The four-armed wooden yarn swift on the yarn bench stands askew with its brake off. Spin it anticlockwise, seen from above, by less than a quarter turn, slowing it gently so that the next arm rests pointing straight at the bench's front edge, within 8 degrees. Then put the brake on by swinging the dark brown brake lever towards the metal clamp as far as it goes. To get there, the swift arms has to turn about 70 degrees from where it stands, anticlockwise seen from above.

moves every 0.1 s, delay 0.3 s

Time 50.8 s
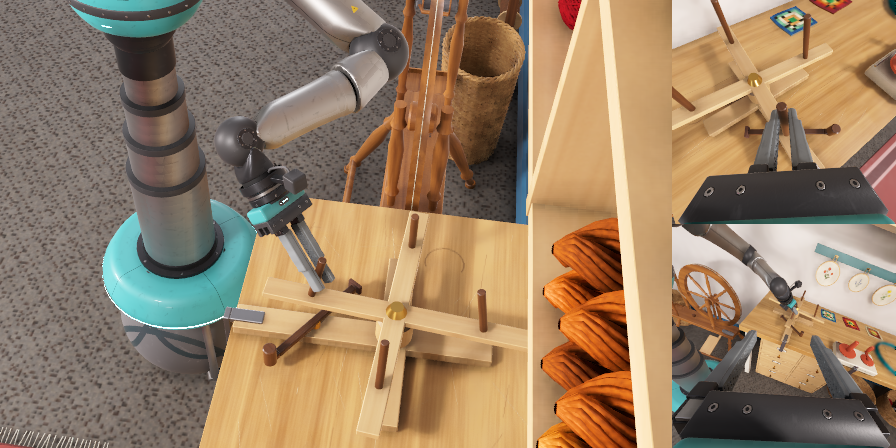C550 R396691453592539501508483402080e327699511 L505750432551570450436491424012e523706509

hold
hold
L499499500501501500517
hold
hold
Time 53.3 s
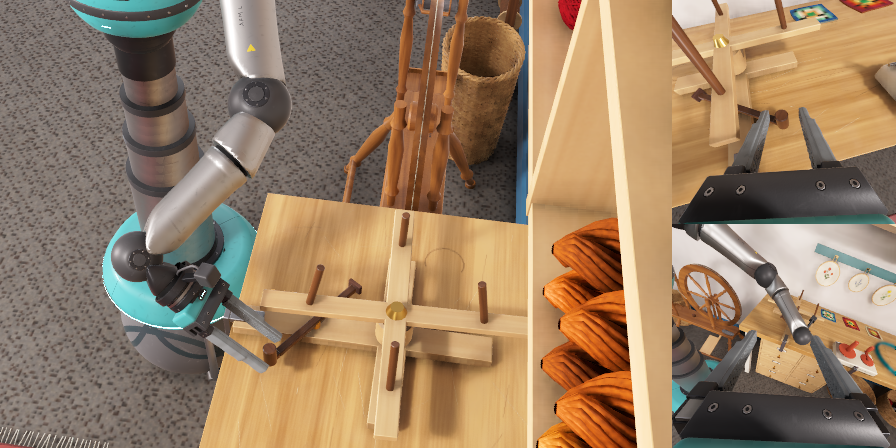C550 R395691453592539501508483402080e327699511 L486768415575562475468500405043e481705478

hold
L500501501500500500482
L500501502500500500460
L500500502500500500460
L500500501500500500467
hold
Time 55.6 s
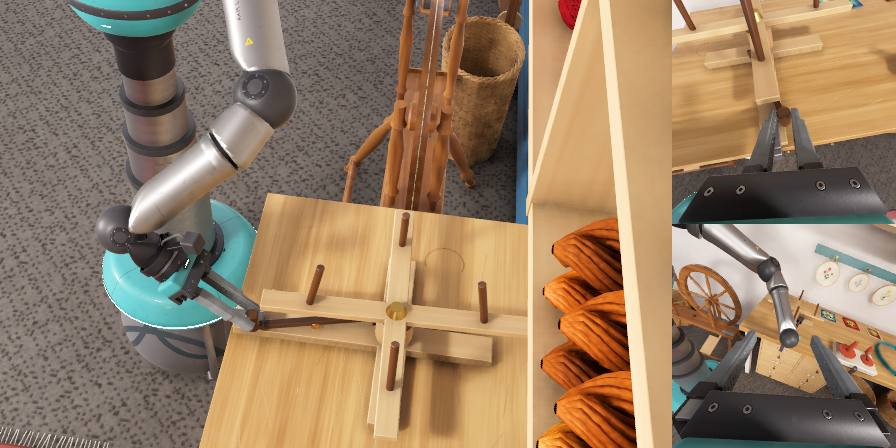C550 R395691453592539501509483402080e327699512 L479769432574564481475500403020e483700476

L505501506500501500500
hold
hold
L504501502500498500500
hold
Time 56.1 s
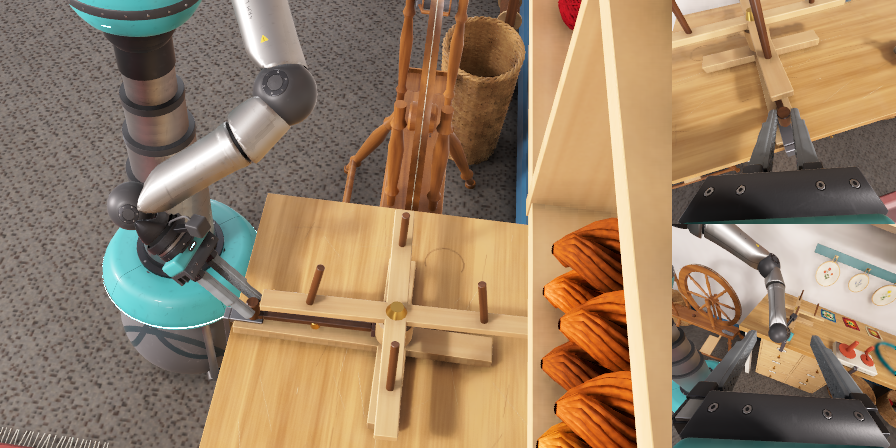C550 R395691453592539501508483402080e327699512 L479769436571565473465500406019e490699478

hold
L503501504
L502501506
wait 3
L502501504501498500514
hold
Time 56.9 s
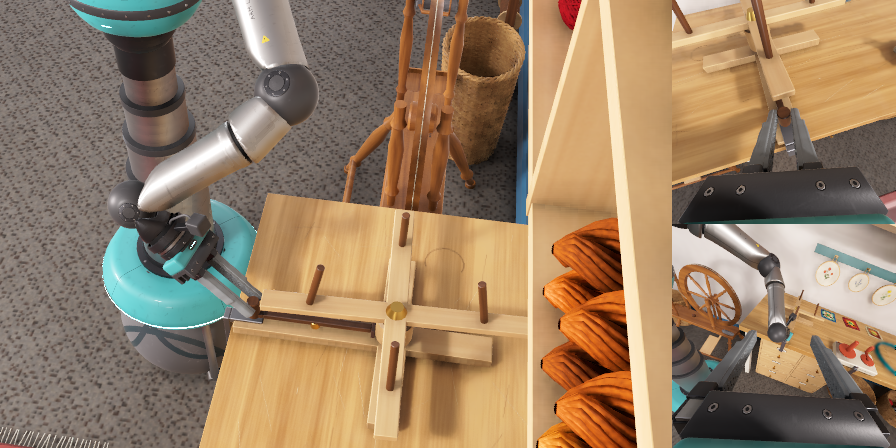C550 R395691453592539501508483402080e327699512 L479769437571565473465499406019e490699478

hold
hold
L497498501500500500507
L491495503499503500500e496492495
L484488504499507500516e495487493
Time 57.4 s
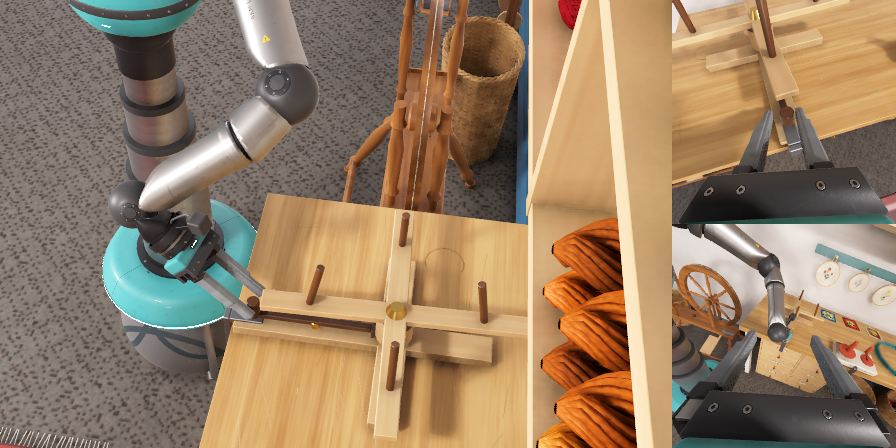C550 R395691453592539501508483402080e327699512 L479769438572565474466500406033e490699478

L479481505500511500500e496485493
L477476506501514500520e497479492
L478472505500515500500e496473491
L482473504500514500512e500476494
L486476503500512500500
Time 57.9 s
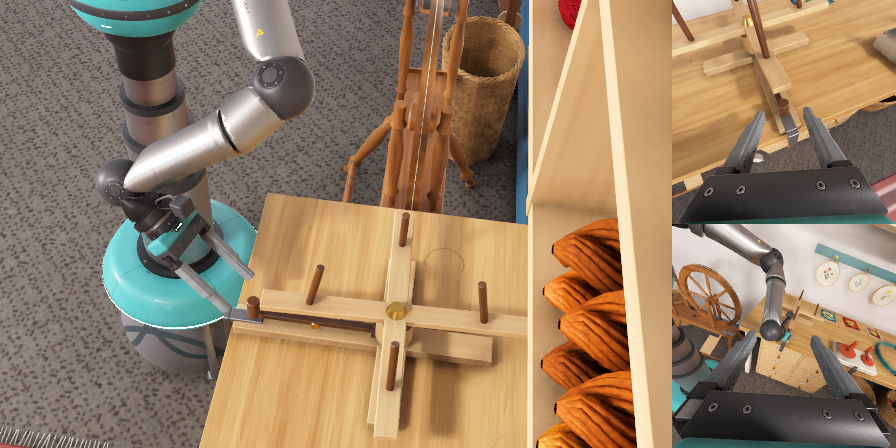C550 R395691453592539501509483402080e327699511 L472763440568565465454500411061e489695476

L491482502500509499503
L494488501500506499500
L497493500500503500500
hold
hold
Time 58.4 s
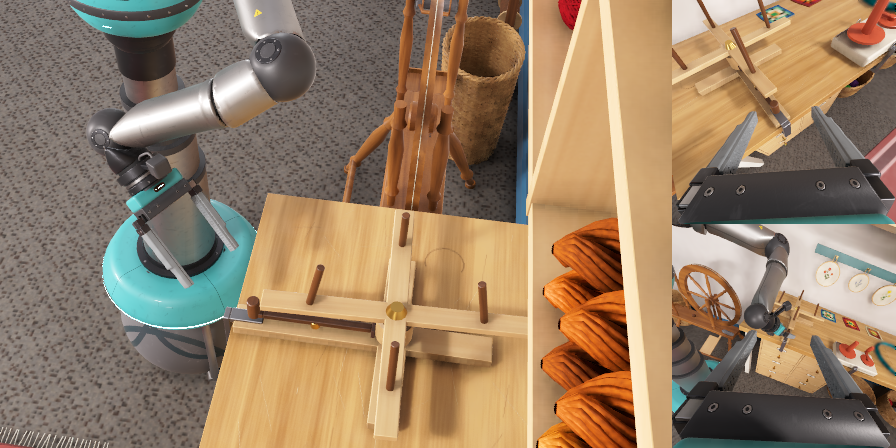C550 R395691453592539501509483402080e327699511 L463751441558564450435500424080e489684473

hold
hold
hold
hold
hold
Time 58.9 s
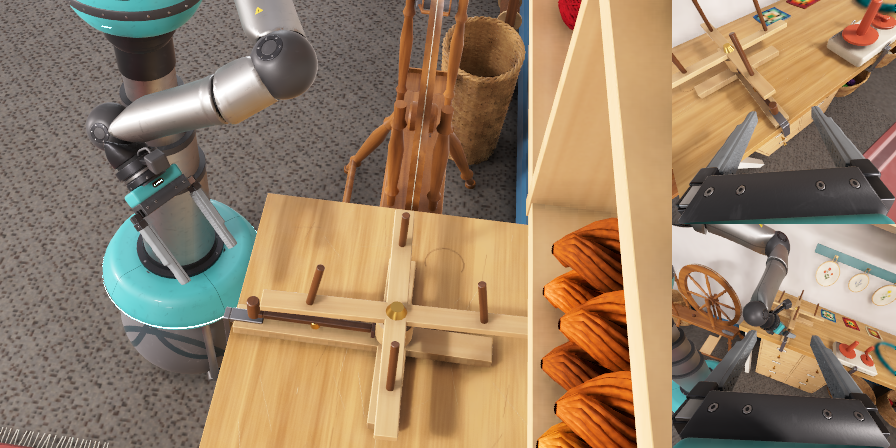C550 R395691453592539501509483402080e327699511 L463749441557564449434500425080e490683473

hold
hold
hold
hold
hold
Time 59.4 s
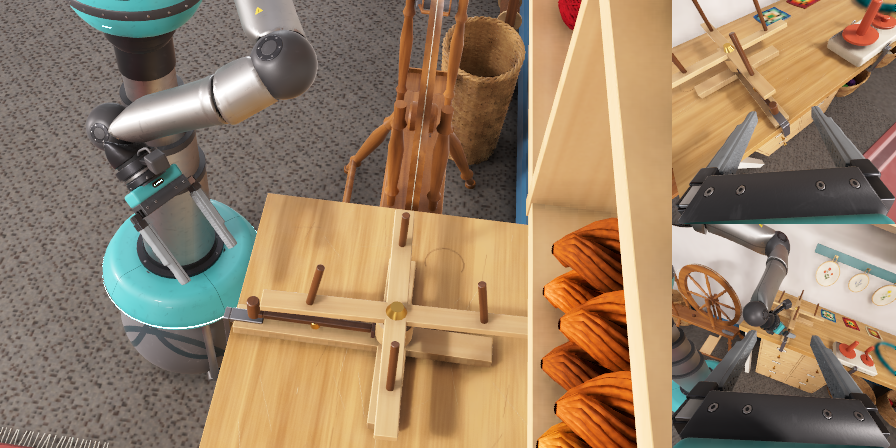C550 R395691453592539501508483402080e327699511 L463749441557564449434500425080e490683473

done
